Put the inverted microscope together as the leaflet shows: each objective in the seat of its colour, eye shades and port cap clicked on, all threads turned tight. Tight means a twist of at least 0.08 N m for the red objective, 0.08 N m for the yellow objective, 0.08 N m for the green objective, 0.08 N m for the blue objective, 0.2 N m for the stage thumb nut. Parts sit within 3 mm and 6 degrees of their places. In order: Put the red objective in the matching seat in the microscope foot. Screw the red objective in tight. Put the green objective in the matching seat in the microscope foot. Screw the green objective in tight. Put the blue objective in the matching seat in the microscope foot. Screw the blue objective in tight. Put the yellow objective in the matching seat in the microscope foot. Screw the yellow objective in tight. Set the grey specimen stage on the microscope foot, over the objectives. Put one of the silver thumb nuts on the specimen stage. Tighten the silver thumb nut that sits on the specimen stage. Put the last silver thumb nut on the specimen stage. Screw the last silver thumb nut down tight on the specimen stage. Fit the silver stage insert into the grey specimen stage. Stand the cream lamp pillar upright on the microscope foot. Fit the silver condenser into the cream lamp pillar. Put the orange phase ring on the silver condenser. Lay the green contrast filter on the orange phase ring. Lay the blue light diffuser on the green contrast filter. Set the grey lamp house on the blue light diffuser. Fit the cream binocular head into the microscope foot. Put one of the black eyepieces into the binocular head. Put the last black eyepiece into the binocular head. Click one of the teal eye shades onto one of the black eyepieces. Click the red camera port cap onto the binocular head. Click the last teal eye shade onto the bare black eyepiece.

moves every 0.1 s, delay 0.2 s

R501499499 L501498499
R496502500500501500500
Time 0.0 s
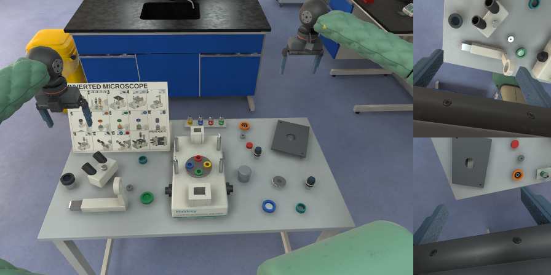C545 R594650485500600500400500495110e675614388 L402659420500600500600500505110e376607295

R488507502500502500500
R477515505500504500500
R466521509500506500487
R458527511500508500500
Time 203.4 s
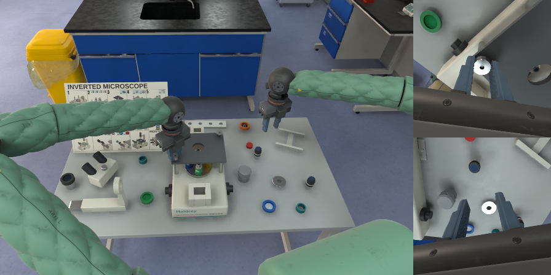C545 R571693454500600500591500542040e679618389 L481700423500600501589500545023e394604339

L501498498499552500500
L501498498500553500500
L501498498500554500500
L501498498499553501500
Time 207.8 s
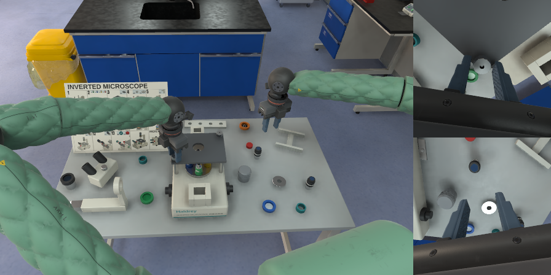C545 R571693453500600500591500542040e679619389 L481700423500600500580500441033e403591338

L501498499500447500500
L501498499500446500500
L501498499500447500500e519487508
L501498499500449500500e512494509
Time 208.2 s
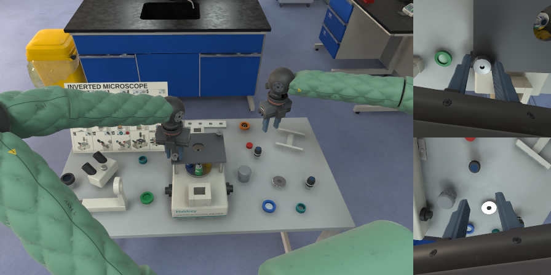C545 R571693453500600500591500542040e679619389 L481700423500600500600500506033e412581337

L500499499500452500500e504503509
L501498499500452500500e502504509
L501499499500451500500e500506509
L501498499500451500500e502503509
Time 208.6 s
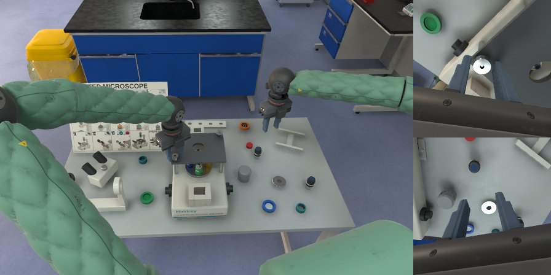C545 R571693453500600500591500542040e679619389 L481700423500600500570500571033e414579337

L501499498500451500500e504502508
L501498499500451500500e504502508
L501498499500452500500e504502508
L501498499500459500500e499507509
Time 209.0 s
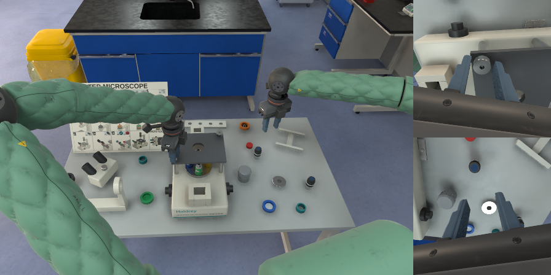C545 R571693453500600500591500542040e679619389 L481700423500600500507500600033e415578337

L501498499501469501480e492514509
L500499499500482500500
L499499499500493500500
hold
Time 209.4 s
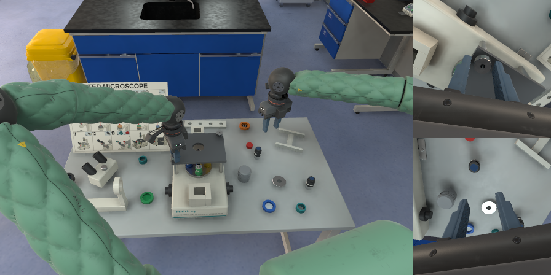C545 R571693453500600500591500542040e679619389 L481700423500600500455500589033e412581337

hold
hold
hold
L501498498500513500500e481526510
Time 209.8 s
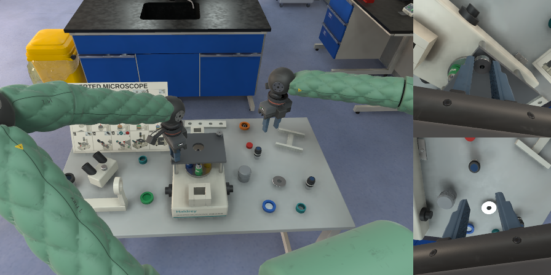C545 R571693453500600500591500542040e679619389 L481700423500600500452500588025e412581337

L501498498500527500500e473535510
L500498498500541500500
L501498498500549500500
L501498499500554500500
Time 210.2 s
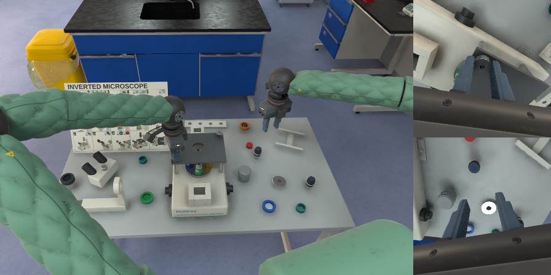C545 R571693454500600500591500542040e679618389 L481700423500600500484500599025e404590338

L501498499500554500500e486527510
L501498499500555500500
L501498499500554500500
L501498499500553500500e491522509
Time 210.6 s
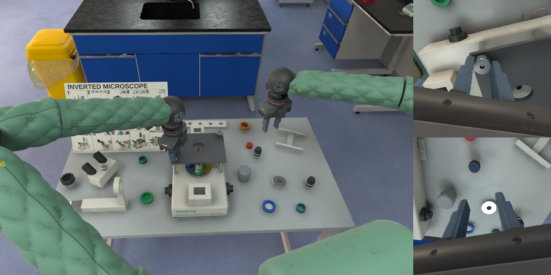C545 R571693453500600500591500542040e679619389 L481700423500600500558500581025e397599339

L501498499500554500500
L501498499500553500500e498512509
L501498499500552500500
L501498499500552500500
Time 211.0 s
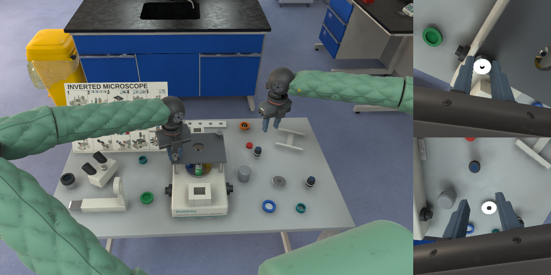C545 R571693453500600500591500542040e679619389 L481700423500600500598500517025e393606339

L501498499500554500500
L501498499500553500500e496517509
L501498499500553500500
L501498499500553501500
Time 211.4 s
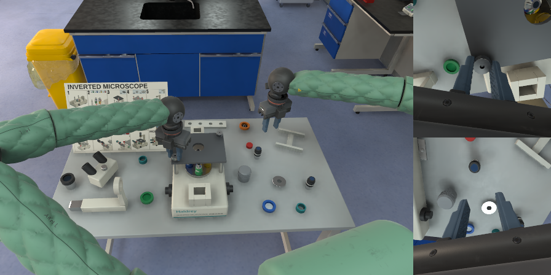C545 R571693453500600500591500542040e679618389 L481700423500600500583500444025e391611340

L501498499500554501500e498515509
L501498499500555500500
L501498499500554500500
L501498499500554500500e499513509
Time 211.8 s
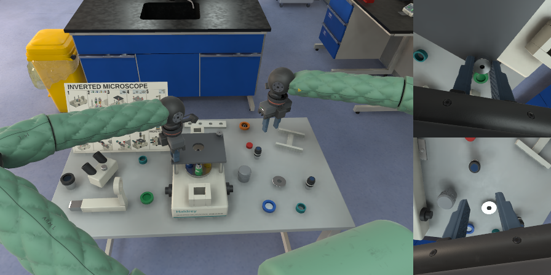C545 R571693453500600500591500542040e679619389 L481700423500600500520500402025e388616341

L501498499500554500500
L501498498500553500500e499513508
L501498498500554500500
L501498498500553500500
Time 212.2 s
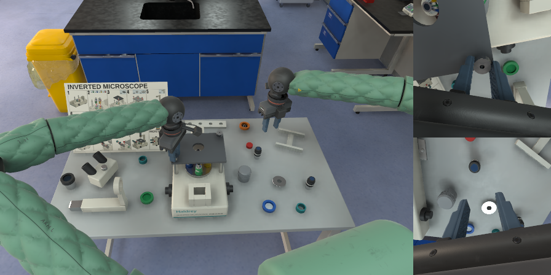C545 R571693453500600500591500542040e679618389 L481700423500600500444500417025e387621341

L501498498500551500500e503501506
L501498498500552500500e508491506
L501498498500551500500
L501498498500553500500
